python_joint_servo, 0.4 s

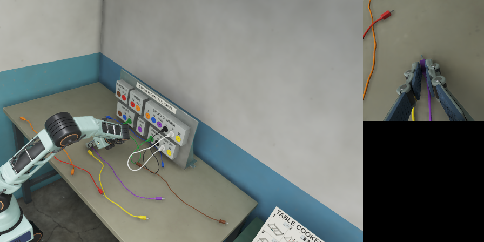R joints 34 35 36 99 28 61 -114, 512 132 26, -6 70 -71, 100 10 1, 10. Torso joints 150. Base. Camera -176 -845 1072, 68 47 -57, 66 -72 20
arm.servo_j([0.598, 0.612, 0.631, 1.725, 0.496, 1.073, -1.988])
arm.gripper.move(0.010)
torso.move(0.150)
base.move(0.000, 0.000, 0.000)

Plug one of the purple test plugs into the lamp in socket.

arm.servo_j([0.600, 0.602, 0.633, 1.720, 0.498, 1.084, -1.981])
arm.gripper.move(0.000)
